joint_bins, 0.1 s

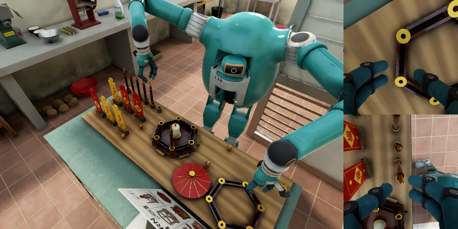R joints 118 105 -108 128 -74 81 51, 315 -362 223, -7 1 -100, -98 17 7, 22, tips 0 -21 146, 12 19 147, -12 19 146. L joints 84 59 -82 79 -87 75 -3, 541 283 84, -1 0 -100, 77 -63 -1, 36, tips 0 27 145, 12 -26 147, -12 -26 147. Torso joints 475. Base. Camera 960 189 776, -60 -39 -70, -52 85 -2

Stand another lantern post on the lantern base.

126 127 127 128 126 125 128 46 128 128 128 128 128 128 128 128 128 128 128 128 128 128 128 128 72 128 128 128 128 128 128 128 128 128 128 128 128 128
